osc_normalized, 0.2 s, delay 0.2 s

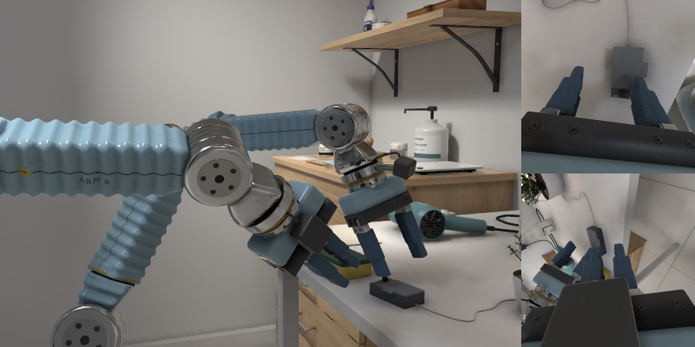R 521 187 93, 37 67 -64, -31 -56 -77, 17. L 548 376 57, 40 4 -91, -59 -75 -29, 61. Camera 730 -401 290, -48 87 -13, 88 48 -1

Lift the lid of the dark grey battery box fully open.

[0.013, 0.130, -0.072, 0.000, 0.000, 0.000, 0.63, -0.073, 0.012, -0.035, -0.198, -0.071, 0.017, -0.30]
